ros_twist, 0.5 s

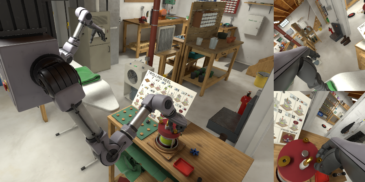R 519 -419 159, 1 1 -100, 87 -50 0, 16, tips 15 32 124, 22 62 125, 5 65 125, -12 41 58, -27 39 53. L 593 425 416, 0 0 -100, -100 0 0, 96, tips 15 12 123, 26 -105 124, 5 -106 125, -16 -106 122, -40 -102 103. Base. Camera -148 -771 805, 61 60 -51, 73 -68 7

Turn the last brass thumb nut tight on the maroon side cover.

right_twist: {linear: {x: 0.000, y: 0.000, z: 0.000}, angular: {x: 0.00, y: 0.00, z: -0.42}}
right_gripper: {position: 0.021}
right_thumb: {thumb_x: 0.001, thumb_y: -0.013, thumb_z: 0.002}
right_index: {index_x: 0.000, index_y: 0.007, index_z: 0.000}
right_middle: {middle_x: 0.000, middle_y: 0.010, middle_z: 0.001}
right_ring: {ring_x: 0.000, ring_y: -0.001, ring_z: 0.004}
right_little: {little_x: 0.000, little_y: -0.001, little_z: 0.003}
left_twist: {linear: {x: 0.000, y: 0.000, z: 0.000}, angular: {x: 0.00, y: 0.00, z: 0.00}}
left_gripper: {position: 0.096}
left_thumb: {thumb_x: 0.000, thumb_y: 0.000, thumb_z: 0.000}
left_index: {index_x: 0.000, index_y: 0.000, index_z: 0.000}
left_middle: {middle_x: 0.000, middle_y: 0.000, middle_z: 0.000}
left_ring: {ring_x: 0.000, ring_y: 0.000, ring_z: 0.000}
left_little: {little_x: 0.000, little_y: 0.000, little_z: 0.000}
cmd_vel: {linear: {x: 0.000, y: 0.000}, angular: {z: 0.000}}
